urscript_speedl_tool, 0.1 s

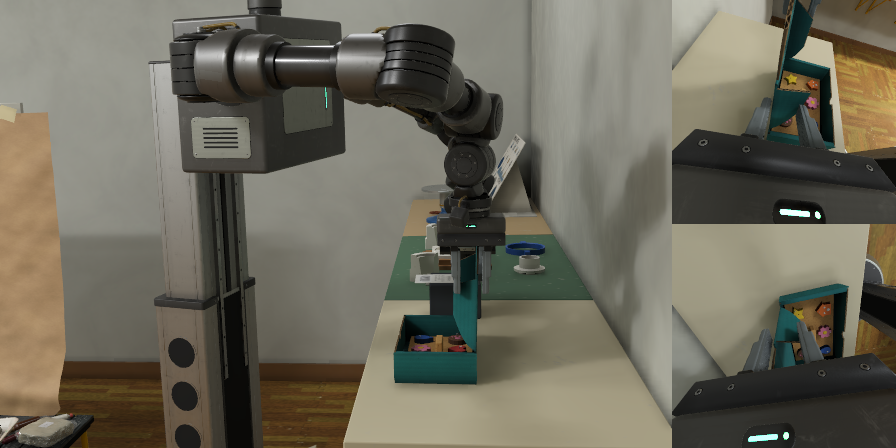R 215 363 1390, 0 100 0, -99 0 14, 36. L 240 391 1591, -11 54 -83, -99 0 14, 36. Base. Camera 534, -1 18 98, 100 4 0

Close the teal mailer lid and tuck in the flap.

speedl(in_tool([0.000, 0.000, 0.000, 0.00, 0.00, 0.00]), a=5) # right
rq_move(172) # right
speedl(in_tool([0.000, 0.000, 0.000, 0.00, 0.00, 0.00]), a=5) # left
rq_move(172) # left
set_base([0.000, 0.000, 0.00])
